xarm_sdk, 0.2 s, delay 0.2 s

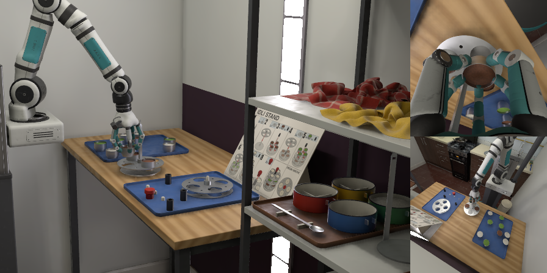R 405 -137 111, 10 2 -100, 14 99 3, 51, tips 0 -33 147, 32 -10 146, 20 28 146, -19 27 146, -31 -10 146. Base. Camera -348 -2233 707, 45 86 -24, 89 -46 2
arm.set_servo_cartesian([405.0, -137.4, 111.0, 178.1, 5.3, 171.6])
arm.set_gripper_position(274)
arm.move_thumb(0.0, -32.7, 146.7)
arm.move_index(32.4, -10.4, 146.1)
arm.move_middle(20.2, 27.6, 146.3)
arm.move_ring(-19.3, 27.3, 146.3)
arm.move_little(-31.3, -9.7, 146.1)
base.move(0.0, 0.0, 0.0)

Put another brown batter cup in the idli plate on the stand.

arm.set_servo_cartesian([404.8, -137.4, 106.6, 178.2, 5.5, 171.6])
arm.set_gripper_position(195)
arm.move_thumb(0.0, -18.2, 141.0)
arm.move_index(14.9, -4.9, 138.7)
arm.move_middle(8.1, 11.5, 137.9)
arm.move_ring(-8.3, 11.3, 138.5)
arm.move_little(-15.1, -4.3, 138.9)
base.move(-0.1, -0.2, 0.0)
